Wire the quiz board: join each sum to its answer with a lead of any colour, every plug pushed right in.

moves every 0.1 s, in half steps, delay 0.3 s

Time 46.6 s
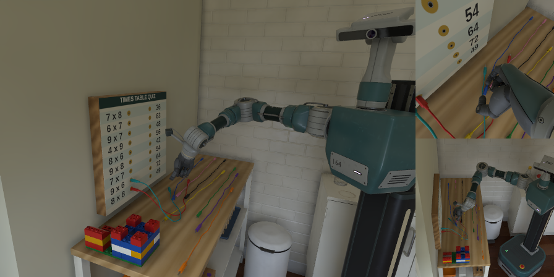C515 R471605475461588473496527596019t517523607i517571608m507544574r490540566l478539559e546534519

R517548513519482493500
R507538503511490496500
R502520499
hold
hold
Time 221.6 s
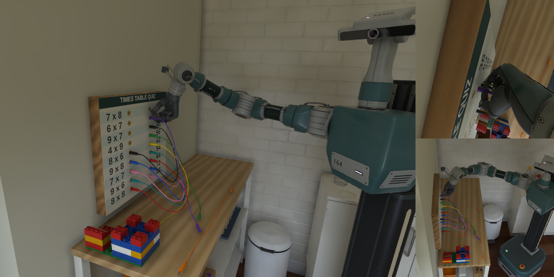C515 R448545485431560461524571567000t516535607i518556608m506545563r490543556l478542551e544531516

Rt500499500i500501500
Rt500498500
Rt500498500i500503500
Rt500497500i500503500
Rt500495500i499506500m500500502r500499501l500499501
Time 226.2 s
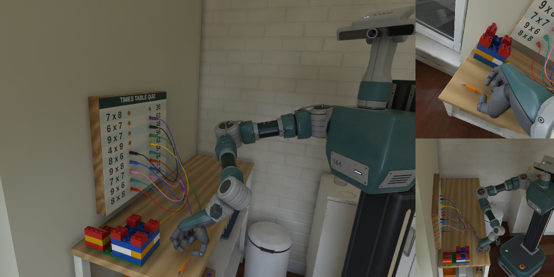C515 R492621390492597478406500535011t517528606i518566608m506543574r491540566l479540559e524554473

R487524463
R495520484
R501518497
R502516499
R502510499
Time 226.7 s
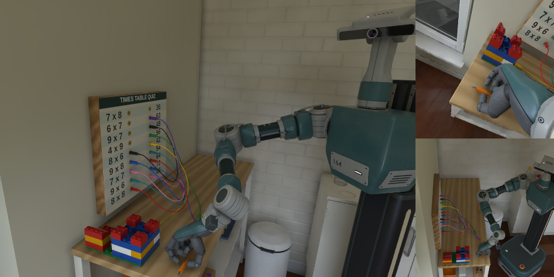C515 R490625384492597478406500535011t517528606i518566608m506543574r491540566l479540559e524556466

hold
Rt501502501i500497500
Rt501505500i501495500
hold
Ri500495500
R502502499i500495500
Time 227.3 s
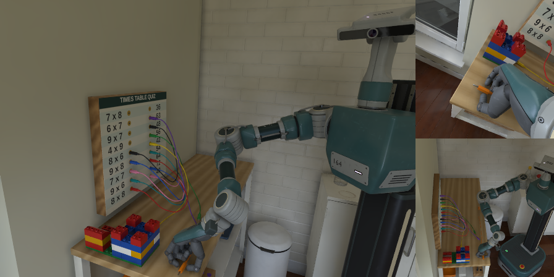C515 R490628384491597477406500535011t517529606i518565608m506543574r491540566l479540559e524558465

Ri500495500
Rt500502500i501495500
Rt500503499i501496498
Rt501513493i502489492m500500497r500500498l500500498
Rt502521487i504482486r500500497
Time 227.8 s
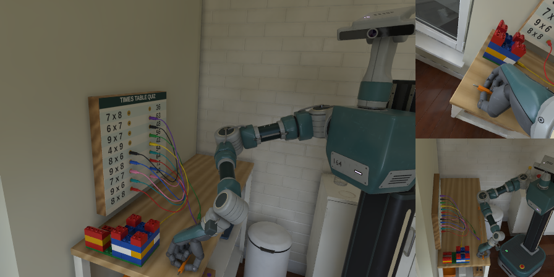C515 R490628384491597477406500535002t518533606i518558608m507543574r491540566l479540559e524558465

Rt503522486i505481486m500500497l500500497
Rt503522486i505479486m500500497r500500497
Rm500500497r500500497l501500498
Rm500500497l501501498
Rm500500497r500500497l500501498
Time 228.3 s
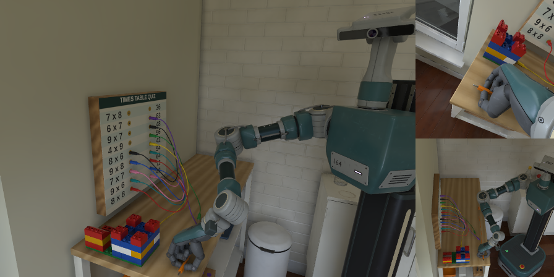C515 R490628384491597477406500535000t518536605i519556606m507543571r491540563l479540557e524558465

R503500498t503520487i505480486m500500497l500500498
R503486498497506499500t502516490i504484489m500500497r499500497l500500498
R503468501493512500500t501513493i503487492m500500497r499501498l500500498
R498442508487522498500t500509495i502490494r500501498l500501498
R493426516485528498500t500504498i501495497m500501497r500501498l500501498
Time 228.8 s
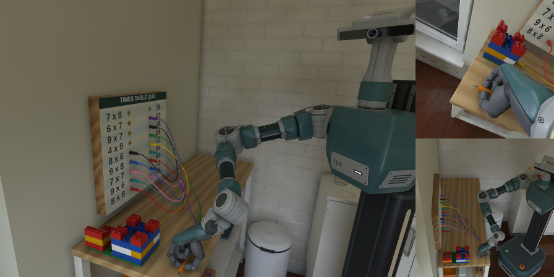C515 R490628384491597477406500535000t518536605i519556607m507544566r491540559l479540554e524558465

R484418533479536496500t500503499i501496498m500501498r500501498
R474416550476542495500t500504498m500501499l500501499
R467414566475546496500t500503498i501497498r499502500
R463414571474546495500t500504498i500496498
R463414571474546495500m500500501
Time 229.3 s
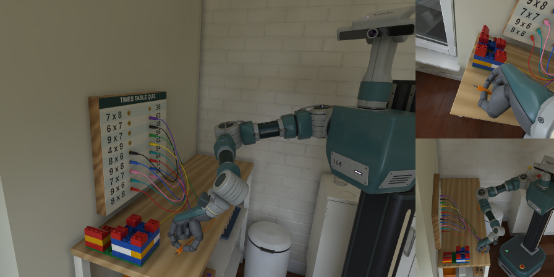C515 R488612387487594467417507555000t518535606i519556608m507544562r490541556l478541551e523553471

R461416572474548495500t500503498r500501500
R460420573473548497500t500502499i500497499m500500501l500499501
R459424576473546497500m500500502r500500501
R459430580474546495500r500499502l501499502
R456432582474546495500m500500502
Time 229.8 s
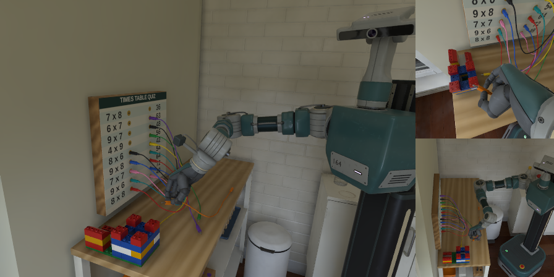C515 R477589406474585454448528580000t518535606i519556608m507545562r490543556l478542550e526546486

R452438584474548495500
R452444587475548496500i501497498
R452450587475546496500
R449456582475544496500t501503499
R446478562477538497500t500502499
